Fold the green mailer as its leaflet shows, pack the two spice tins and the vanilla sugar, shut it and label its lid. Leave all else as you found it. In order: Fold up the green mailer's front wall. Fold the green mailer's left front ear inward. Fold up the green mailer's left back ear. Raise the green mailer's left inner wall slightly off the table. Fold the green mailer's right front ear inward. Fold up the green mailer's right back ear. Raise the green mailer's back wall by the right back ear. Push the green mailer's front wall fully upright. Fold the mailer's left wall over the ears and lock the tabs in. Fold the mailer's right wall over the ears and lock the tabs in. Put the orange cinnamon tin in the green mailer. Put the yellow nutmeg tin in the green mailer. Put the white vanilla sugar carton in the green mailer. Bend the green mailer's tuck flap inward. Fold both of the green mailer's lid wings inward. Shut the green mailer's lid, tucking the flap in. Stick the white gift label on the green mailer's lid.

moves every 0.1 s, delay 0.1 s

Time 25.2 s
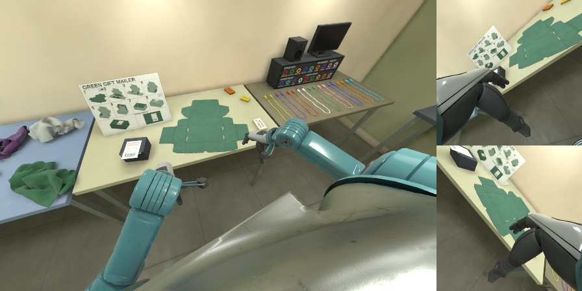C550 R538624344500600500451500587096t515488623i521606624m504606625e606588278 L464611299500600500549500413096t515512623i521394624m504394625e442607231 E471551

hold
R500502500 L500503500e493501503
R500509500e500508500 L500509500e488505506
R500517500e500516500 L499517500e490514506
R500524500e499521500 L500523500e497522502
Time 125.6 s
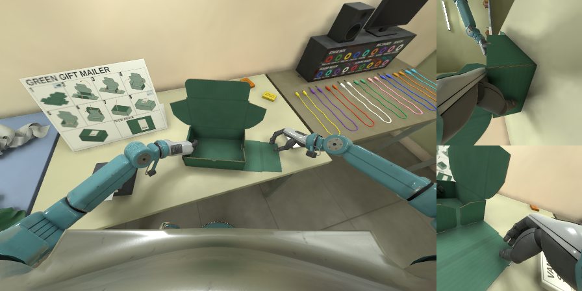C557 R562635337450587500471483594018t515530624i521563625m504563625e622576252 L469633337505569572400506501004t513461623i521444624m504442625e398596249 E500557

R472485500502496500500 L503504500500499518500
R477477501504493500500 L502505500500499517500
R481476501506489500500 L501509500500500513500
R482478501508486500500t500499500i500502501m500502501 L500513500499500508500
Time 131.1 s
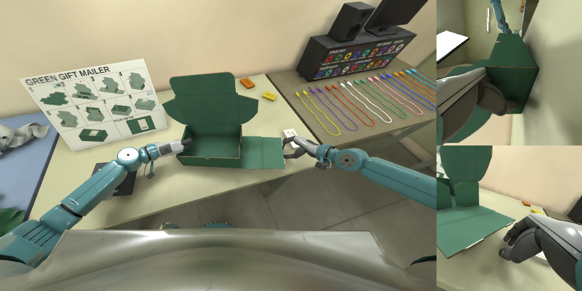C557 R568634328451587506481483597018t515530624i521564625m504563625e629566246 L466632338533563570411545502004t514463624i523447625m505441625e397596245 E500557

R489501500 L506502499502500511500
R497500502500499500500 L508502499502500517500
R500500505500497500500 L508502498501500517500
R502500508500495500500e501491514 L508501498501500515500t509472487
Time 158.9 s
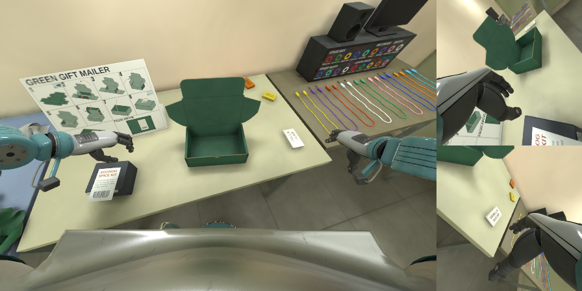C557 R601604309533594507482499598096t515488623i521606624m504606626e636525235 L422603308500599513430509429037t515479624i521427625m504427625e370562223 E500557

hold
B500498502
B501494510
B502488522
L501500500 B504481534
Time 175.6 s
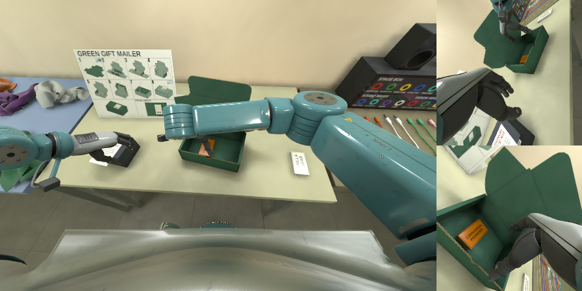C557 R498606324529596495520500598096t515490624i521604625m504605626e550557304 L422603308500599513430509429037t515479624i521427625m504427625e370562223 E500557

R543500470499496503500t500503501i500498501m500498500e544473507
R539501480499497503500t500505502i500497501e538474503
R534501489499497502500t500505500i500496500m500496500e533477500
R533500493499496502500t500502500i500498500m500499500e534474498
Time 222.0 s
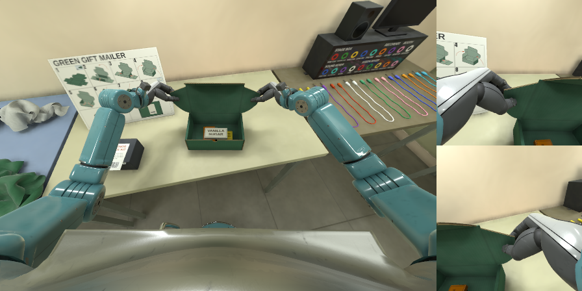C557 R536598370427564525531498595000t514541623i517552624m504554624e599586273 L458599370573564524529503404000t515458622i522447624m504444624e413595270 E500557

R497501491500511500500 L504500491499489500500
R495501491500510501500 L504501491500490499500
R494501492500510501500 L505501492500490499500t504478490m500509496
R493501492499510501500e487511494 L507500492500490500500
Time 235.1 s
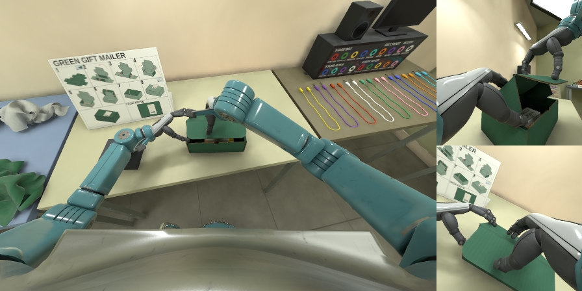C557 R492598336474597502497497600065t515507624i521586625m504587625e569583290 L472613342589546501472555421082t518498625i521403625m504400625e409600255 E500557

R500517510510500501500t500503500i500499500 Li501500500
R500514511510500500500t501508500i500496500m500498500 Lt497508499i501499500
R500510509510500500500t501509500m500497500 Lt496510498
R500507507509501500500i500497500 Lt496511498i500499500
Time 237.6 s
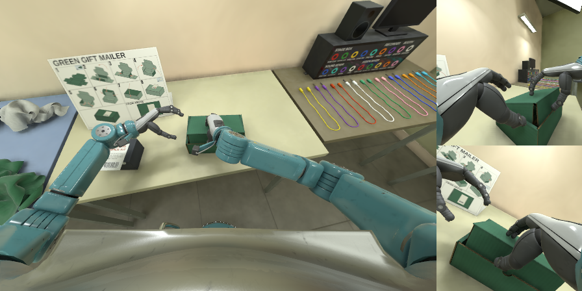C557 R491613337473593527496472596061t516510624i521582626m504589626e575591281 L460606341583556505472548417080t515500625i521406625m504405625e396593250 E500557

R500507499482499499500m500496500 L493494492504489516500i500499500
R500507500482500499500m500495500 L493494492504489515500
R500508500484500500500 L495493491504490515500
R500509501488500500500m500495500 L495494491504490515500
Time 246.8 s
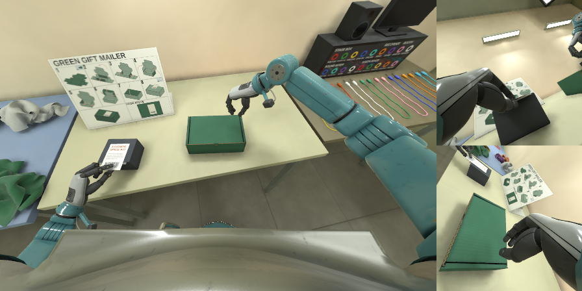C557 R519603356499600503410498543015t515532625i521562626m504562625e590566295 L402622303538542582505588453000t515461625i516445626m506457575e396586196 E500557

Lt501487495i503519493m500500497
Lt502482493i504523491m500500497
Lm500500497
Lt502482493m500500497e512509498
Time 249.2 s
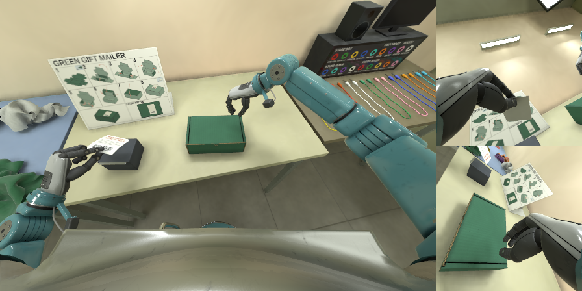C557 R519603355500600503410498543015t515532625i521562626m504562625e590566295 L414593306539542582504588453000t515459624i518450625m506455563e415592189 E500557

L552498523500499500500
L552499523
L552499523
L552499523
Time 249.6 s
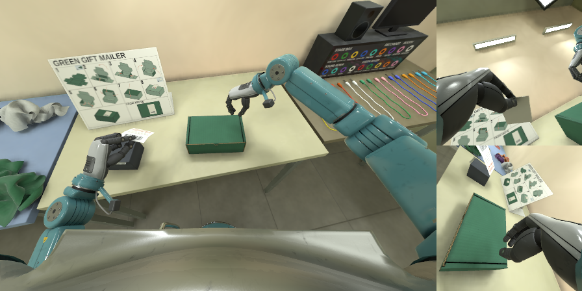C557 R519603355500600503410499543015t515532625i521562626m504562625e590566295 L436592316538542582505588453000t515459624i518450625m506455563e417597194 E500557

L552499523500500500500
L552499523
L552499523
L552499524500500501500e502514544
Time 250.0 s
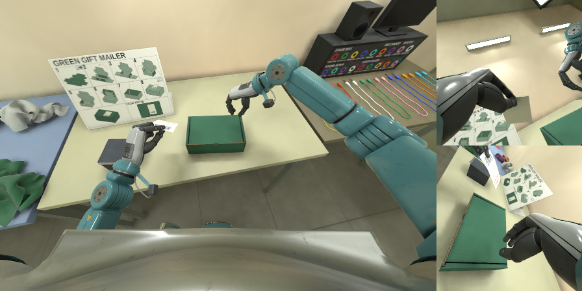C557 R519603355500600503410499543015t515532625i521562626m504562625e590566295 L457591325538541583506588453000t515459624i518450625m506455563e416602206 E500557

L552500524e511514545
L552500523500500500500t505483493e522514542
L552500523e530512539
L553499523e528508542
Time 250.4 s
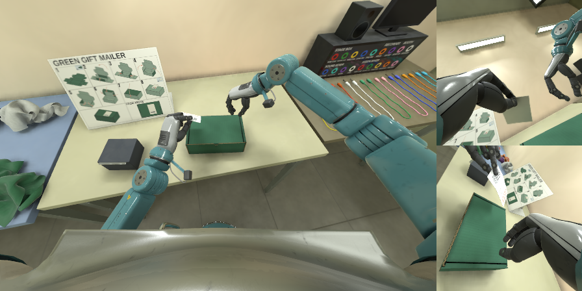C557 R519603355500600502410499543015t515532625i521562626m504562625e590566295 L479590335537541583506588454000t515459624i518450625m506455563e421608223 E500557

L552500523499500501500e522503546
L545508524e516499545
L536516525500500500500e512496541
L521514517e506496527
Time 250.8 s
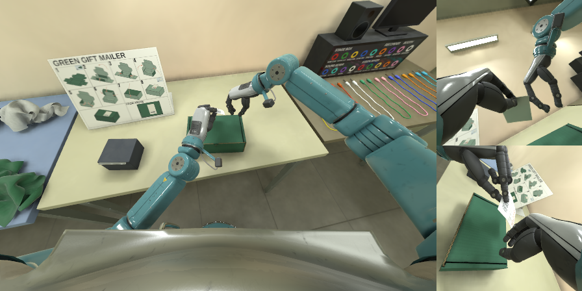C557 R519603355500600503410498543015t515532625i521562626m504562625e590566295 L499592345537542583505588453000t515459624i518450625m506455563e432610241 E500557

hold
hold
hold
L500500500
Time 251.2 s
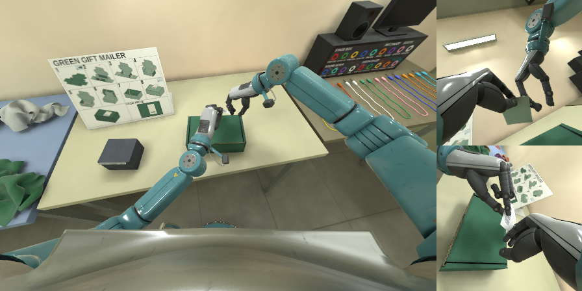C557 R519603355500600503410498543015t515532625i521562626m504562625e590566295 L502595348537541583506588453000t515459624i518450625m506455563e433609248 E500557

L500503500499499497500e502500500
L500507500498496491500e504500500
L500510500498494486500e508501499
L500511500498493484500e512502496
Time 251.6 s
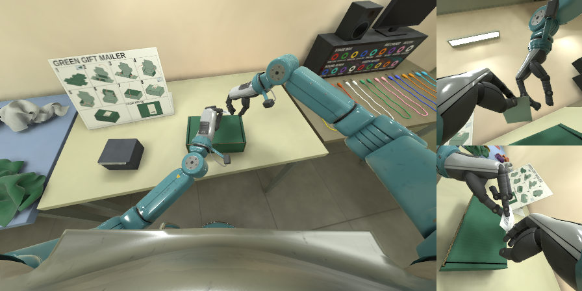C557 R519603355500600503410498543015t515532625i521562626m504562625e590566295 L502597348537540584515587452000t515459624i518450625m506455563e434609248 E500557

L500514496498494486500
L500517491498496491500t506483493
L500520488499498496500
L501521487
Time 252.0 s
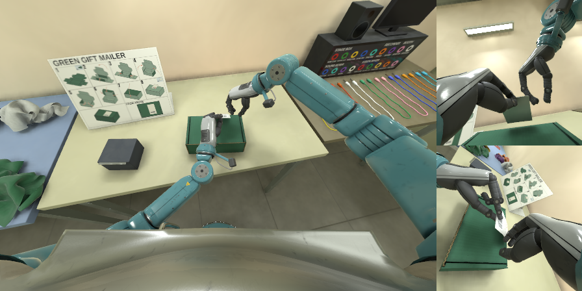C557 R519603355499600502410498543015t515532625i521562626m504562625e590566295 L502602346538536585532581452000t516459624i518450625m506455563e438610245 E500557

L501522487
L501522487
L500520489
L500518491
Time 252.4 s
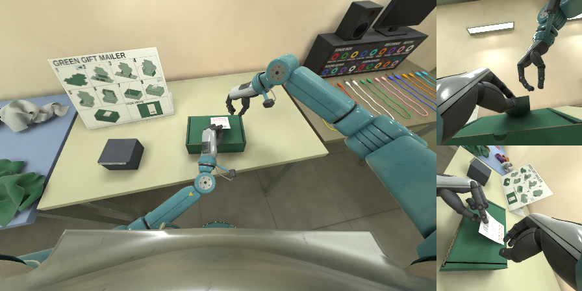C557 R519603355499600503410498543015t515532625i521562626m504562625e590566295 L502611340538536586533581452000t516459624i518450625m506455563e436610242 E500557

L500514494
hold
hold
hold
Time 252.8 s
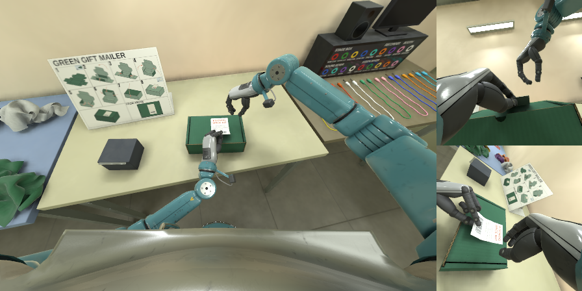C557 R519603355499600502410498543015t515532625i521562626m504562625e590566295 L502616338538536586533581452000t516459624i518450625m506455563e436610241 E500557

L500500500
R498501500500499500500
R486503503498495497500
R471507507496489494500
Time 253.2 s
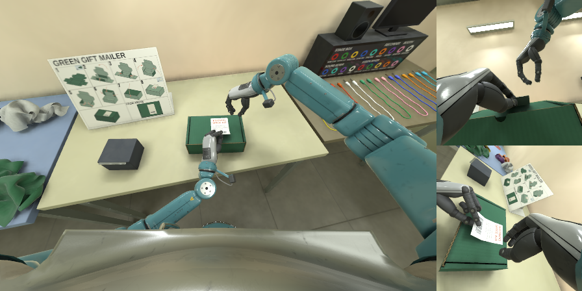C557 R518603356500600502409499542015t515532625i521562626m504562625e590566295 L502616338537536586533581452000t516459624i518450625m506455563e436610241 E500557

R466512508496488492500
R472517506497490493500
R484522503498494496500
R494526501
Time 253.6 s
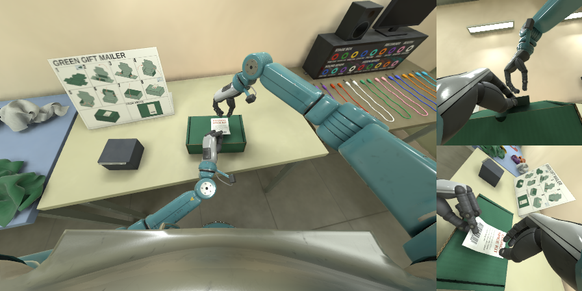C557 R506609358510600497404510527015t515532625i521562626m504562625e573563301 L503616338537536586533581452000t516459624i518450625m506455563e436610241 E500557

R499524500e495506498
R500518500e498504498
R500515500e498504499
R500516500e497506498
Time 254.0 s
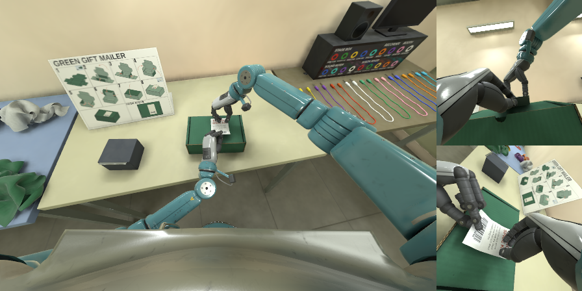C557 R505617359510600497404510527014t515532625i521560625m504561625e569565301 L502616339537536586533581452000t516459624i518450625m506455563e436610242 E500557

R502516500e498506498
Ri500505502m500504502 L500500501499500500500t505486494i502515493
R505514499i500507503 L500498503493500499500t502495498i500506498
Ri500509503m500507503 L499495505485500499500t501500500i501500500e504502490
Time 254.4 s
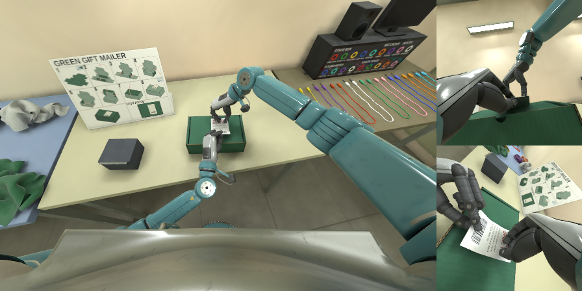C557 R504618359508600498404508527011t515532625i521557623m504558623e568566301 L503616339538537585532581451000t516459624i517450625m506455563e436610242 E500557

Ri500510503m500507503 L498492507481500499500t501501500i501499500e503501495
Ri500511503m500508503 L498492507481500499500t501499500i501500500e501500504
Rm500508503 L499493508481500499500t500499499i500498500e498498515
Ri501512503m500508503 L499495509481500499500t500497499i500499500e496496523
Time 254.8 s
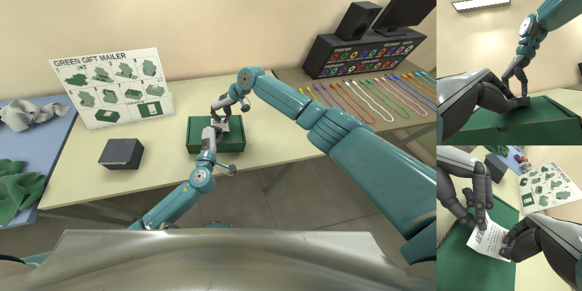C557 R504618359508600498404508527012t515532625i521558624m504559624e569566301 L502613341538556573534565432000t516462624i518450625m506455563e437611241 E500557

Rm500509504 L499496509480500499500t500503499i500491500m500500501e498495525
Ri501513504 L499497509480500500500t500498500i499494500m500501504e503495524
Ri501513504 L500497509480500499500t499504500i498489500m500501504e503494527
Ri501514504m499509504 L500497508481501499500t499504500i499495500m500501505e500491530
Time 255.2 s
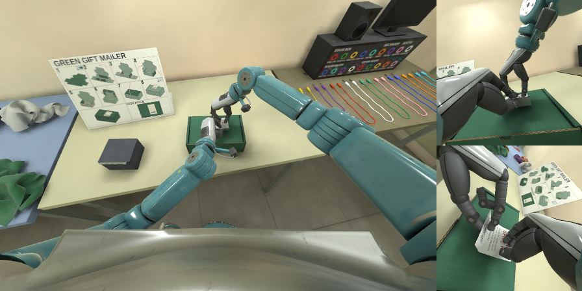C557 R504618359508600498404508527013t515532625i521559624m504560624e569566301 L502612343539574555535544417000t516463624i517445625m506456565e437609250 E500557

Ri501515503m499509504 L499499503487501500500t499511500i499493500m500500502e495492522
Rm499509504 L499501497t499508500i499498500m500500502e493496510
Ri500516503m499509504 L500503492t499512500i499494500m500500502e494500499
L500502489t500508500i499497500m500500502e496503493
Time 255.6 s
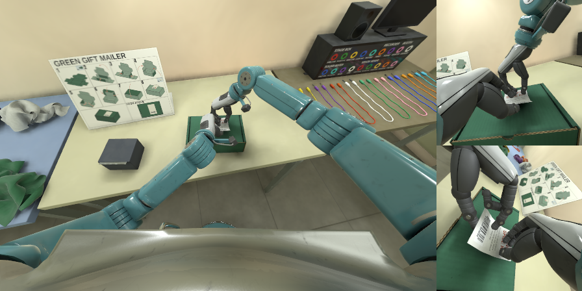C557 R505618359508600499404508527014t515532625i521559625m504561625e569566301 L501612343540581544534531411010t515471624i516438625m506456569e435606259 E500557

Ri501517503m499510504 L500501484t500508500i499494500m500500502e497504489
Ri501517503 L499502484t501500500m500500502e497504489
Ri501518503m500510504 L500502490t501497500m500500502
Lt500497500m500500502
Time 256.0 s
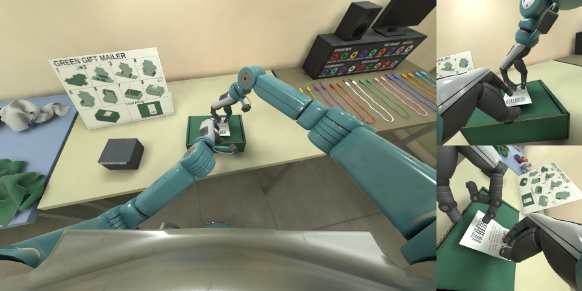C557 R505618359508600499404508526014t515532625i521560625m504562625e569566302 L501612336540581544534531411019t515478624i515432625m506457572e434607255 E500557

Ri501518503 Lm500500502
Ri501518503
Ri501519503
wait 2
Ri501519503m499509505 L499502504
hold
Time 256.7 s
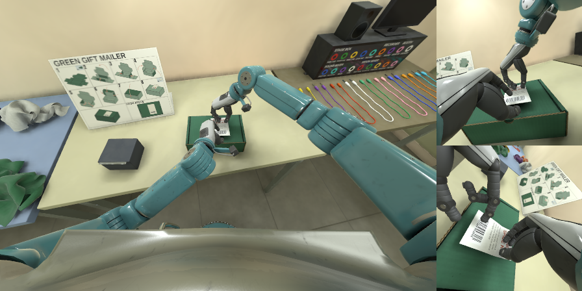C557 R505617359508600499404508526015t515532625i521561625m504563625e569566301 L502612336540581544534531411017t515476624i515431625m506457574e434608254 E500557

Ri501520503
hold
hold
R502506499i501518503 L486495489500505502500
R502498497m500509504 L471488477501509505500t500502500i500498500
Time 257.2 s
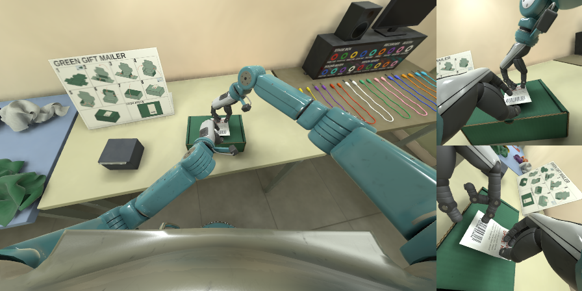C557 R505617359508600499404508526016t515532625i521564626m504562626e569566301 L501612336540581543534531411017t515476624i515431625m506457574e433607255 E500557

R501495486499500498500 L461481479502510505500e449490493
R501495474i500505500 L459477488502509505500t500503500i500497500
R502500474i499489499m500497499 L457474495501508504500i500497500
R501507482i499484498m500493497 L457473498501507504500t500502500i500497500
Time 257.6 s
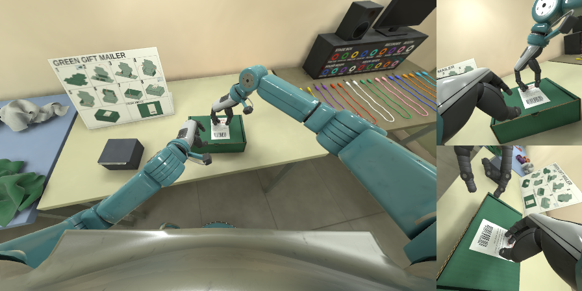C557 R506615352510599498404510526028t515532625i522579628m504571629e574566300 L485604328540583540519535408021t515478624i515429625m506457574e415604251 E500557

R500512491i499486498m500493497 L455472499501507504500t500503500i500497500
R500514497m500495497 L458475499501506504500e450465499
R502512499i500496499 L474484499501504502500
R503512499
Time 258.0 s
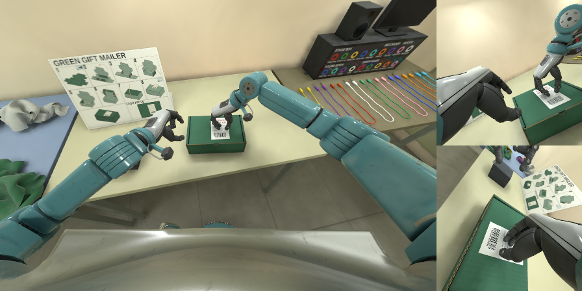C557 R505618349509600498404509527016t515531625i521563626m504562625e577569298 L468593327539584538509538408025t515481624i515425625m506457574e395592252 E500557

Ri501498499 L500500501
R505509499
R505502498
R505493495m500501501
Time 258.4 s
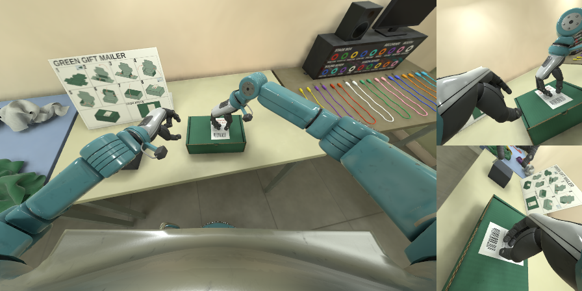C557 R505618349509600498404509526015t515532625i521561625m504561625e577569298 L467593327539584538508538408026t515481624i515425625m506457574e391589251 E500557

R503490484i500501501
R501492474
R501502476
R501509486 L500501500
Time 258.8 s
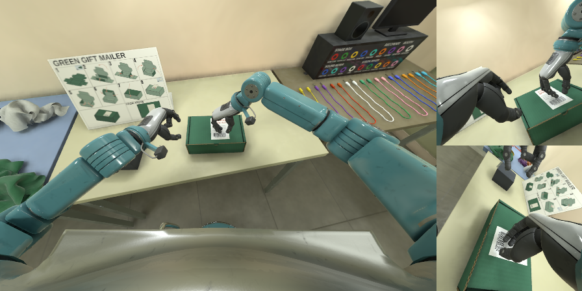C557 R506615341510599498404510526016t515532625i521562626m504563626e581569296 L467593327539584538508538408026t515481624i515425625m506457574e391589251 E500557

R500513495
R500513499
R501510500
R502509500i500502501
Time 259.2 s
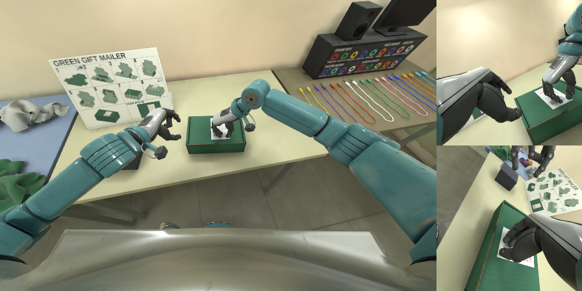C557 R506618339509600498404509526013t515532625i521560625m504561625e583572295 L467593327539584538508538408026t515481624i515425625m506457574e391590251 E500557

Ri500504501
R503506500m500503501
R503496500i500505501
R503484500t500499500i500506501m500504501
R506475500500501501500
